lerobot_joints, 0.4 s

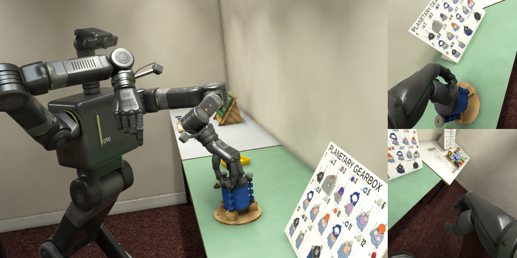R joints 143 45 -112 116 -88 102 -74, 415 -242 352, 0 0 -100, 70 -71 0, 21, tips 15 22 124, 15 72 126, 6 44 74, -10 40 66, -22 39 59. L joints 93 19 -95 96 54 -79 83, 530 6 138, -1 0 -100, -100 -2 1, 19, tips 16 -29 124, 24 -62 125, 6 -64 125, -10 -40 63, -21 -39 57. Torso joints 294. Base. Camera 1139 -1039 628, -55 80 -24, 84 53 -12
{"right_j1.pos": 142.7, "right_j2.pos": 44.9, "right_j3.pos": -112.0, "right_j4.pos": 116.2, "right_j5.pos": -88.1, "right_j6.pos": 101.6, "right_j7.pos": -73.9, "right_grip.pos": 22, "right_thumb_x.pos": 14.9, "right_thumb_y.pos": 21.6, "right_thumb_z.pos": 124.5, "right_index_x.pos": 15.3, "right_index_y.pos": 72.4, "right_index_z.pos": 125.6, "right_middle_x.pos": 5.9, "right_middle_y.pos": 43.7, "right_middle_z.pos": 73.7, "right_ring_x.pos": -9.8, "right_ring_y.pos": 40.1, "right_ring_z.pos": 65.7, "right_little_x.pos": -21.7, "right_little_y.pos": 39.4, "right_little_z.pos": 59.3, "left_j1.pos": 93.3, "left_j2.pos": 18.8, "left_j3.pos": -94.6, "left_j4.pos": 95.9, "left_j5.pos": 54.1, "left_j6.pos": -79.4, "left_j7.pos": 83.0, "left_grip.pos": 20, "left_thumb_x.pos": 16.3, "left_thumb_y.pos": -28.9, "left_thumb_z.pos": 124.2, "left_index_x.pos": 23.8, "left_index_y.pos": -61.7, "left_index_z.pos": 125.1, "left_middle_x.pos": 5.9, "left_middle_y.pos": -64.2, "left_middle_z.pos": 124.8, "left_ring_x.pos": -9.7, "left_ring_y.pos": -40.3, "left_ring_z.pos": 63.2, "left_little_x.pos": -21.0, "left_little_y.pos": -38.8, "left_little_z.pos": 57.0, "t1.pos": 293.5, "forward.pos": 0.0, "left.pos": 0.0, "turn_left.pos": 0.0}

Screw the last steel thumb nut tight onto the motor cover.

{"right_j1.pos": 142.5, "right_j2.pos": 45.0, "right_j3.pos": -112.2, "right_j4.pos": 116.2, "right_j5.pos": -88.3, "right_j6.pos": 101.4, "right_j7.pos": -73.9, "right_grip.pos": 22, "right_thumb_x.pos": 15.0, "right_thumb_y.pos": 21.4, "right_thumb_z.pos": 124.5, "right_index_x.pos": 15.1, "right_index_y.pos": 71.4, "right_index_z.pos": 125.6, "right_middle_x.pos": 5.8, "right_middle_y.pos": 43.9, "right_middle_z.pos": 74.0, "right_ring_x.pos": -9.9, "right_ring_y.pos": 40.1, "right_ring_z.pos": 65.7, "right_little_x.pos": -21.4, "right_little_y.pos": 38.7, "right_little_z.pos": 58.6, "left_j1.pos": 93.0, "left_j2.pos": 27.3, "left_j3.pos": -94.5, "left_j4.pos": 92.7, "left_j5.pos": 74.3, "left_j6.pos": -52.2, "left_j7.pos": 28.4, "left_grip.pos": 4, "left_thumb_x.pos": 15.3, "left_thumb_y.pos": -40.2, "left_thumb_z.pos": 121.2, "left_index_x.pos": 22.8, "left_index_y.pos": -56.7, "left_index_z.pos": 124.1, "left_middle_x.pos": 6.1, "left_middle_y.pos": -59.4, "left_middle_z.pos": 123.8, "left_ring_x.pos": -9.7, "left_ring_y.pos": -40.2, "left_ring_z.pos": 58.7, "left_little_x.pos": -20.0, "left_little_y.pos": -39.8, "left_little_z.pos": 54.0, "t1.pos": 294.7, "forward.pos": 0.0, "left.pos": 0.1, "turn_left.pos": 0.0}
